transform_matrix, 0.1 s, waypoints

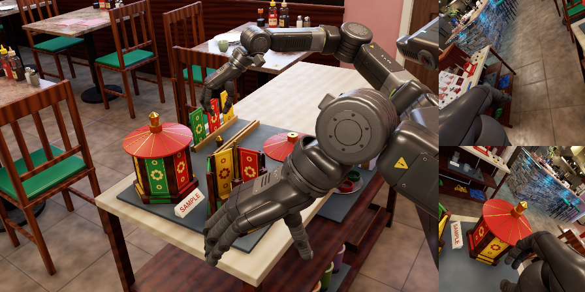R 599 -290 219, 9 6 -99, 92 39 11, 23, tips 15 28 124, 23 65 125, 6 66 125, -10 40 66, -22 39 60. L 410 379 345, 0 0 -100, -100 0 0, 96, tips 15 12 123, 21 -106 124, 4 -106 125, -13 -107 122, -28 -104 102. Base. Camera 360 788 748, 19 -84 -51, -98 -18 -8
right matrix: -0.392 0.916 0.091 0.599 0.920 0.388 0.056 -0.290 0.016 0.105 -0.994 0.219; gripper: 0.023; thumb: 0.015 0.028 0.124; index: 0.023 0.065 0.125; middle: 0.006 0.066 0.125; ring: -0.010 0.040 0.066; little: -0.022 0.039 0.060
left matrix: 0.001 -1.000 0.003 0.410 -1.000 -0.001 0.000 0.379 0.000 -0.003 -1.000 0.345; gripper: 0.096; thumb: 0.015 0.012 0.123; index: 0.021 -0.106 0.124; middle: 0.004 -0.106 0.125; ring: -0.013 -0.107 0.122; little: -0.028 -0.104 0.102
base: 0.000 0.000 0.000

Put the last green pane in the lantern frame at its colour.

right matrix: -0.226 0.969 0.096 0.628 0.974 0.224 0.031 -0.327 0.008 0.101 -0.995 0.216; thumb: 0.015 0.027 0.124; index: 0.023 0.066 0.125; little: -0.021 0.039 0.060
left matrix: 0.001 -1.000 0.000 0.410 -1.000 -0.001 -0.002 0.380 0.002 0.000 -1.000 0.345
base: 0.001 0.000 0.000
